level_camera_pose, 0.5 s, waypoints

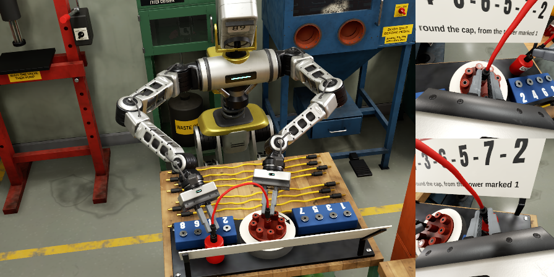R -48 1034 1006, 37 56 -74, -89 0 -45, 14. L 120 1046 1076, -19 57 -80, -97 0 23, 14. Base. Camera 1168, -3 58 81, 100 6 0
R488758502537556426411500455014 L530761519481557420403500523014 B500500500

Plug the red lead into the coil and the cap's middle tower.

R488767502535559428411499455000 L530769519481560422403500523000
